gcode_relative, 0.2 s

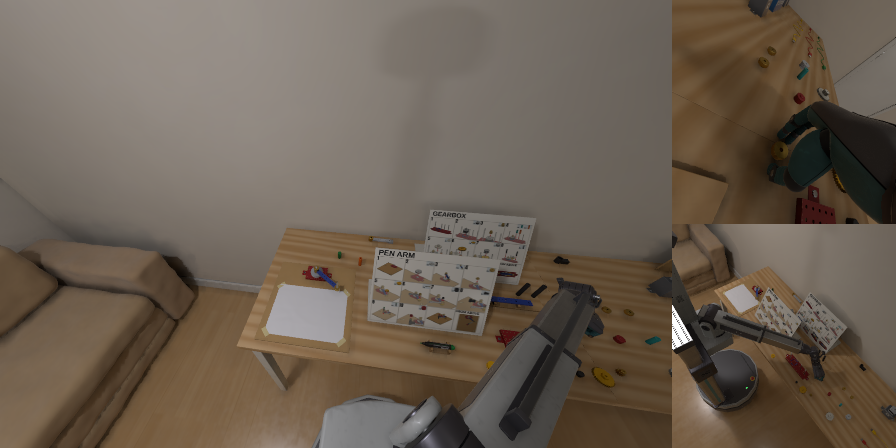R 527 -635 16, 1 0 -100, -16 -99 0, 40, tips 15 20 122, 24 75 123, 7 75 123, -8 32 78, -18 32 71. Base. Camera 35 182 873, 72 12 -68, 16 -99 0

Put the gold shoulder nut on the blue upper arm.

G91 G1 X0.0 Y0.0 Z0.0 A0.0 B0.0 C0.0 S28.9
M100 (thumb) -0.1 7.2 0.0
M100 (index) 0.2 -5.1 0.0
M100 (middle) -0.2 -6.2 -0.2
